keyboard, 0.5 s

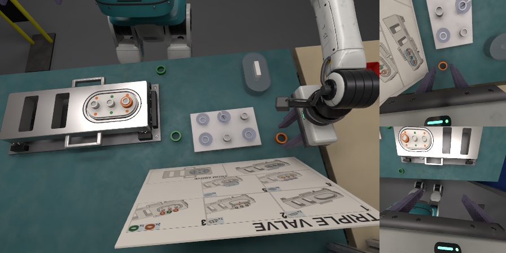R -400 357 461, 0 100 0, -100 0 3, 128. L 251 572 174, 0 100 1, -8 -1 100, 47. Base. Camera 1476, -3 94 33, 100 4 0

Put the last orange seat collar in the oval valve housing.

L> f25
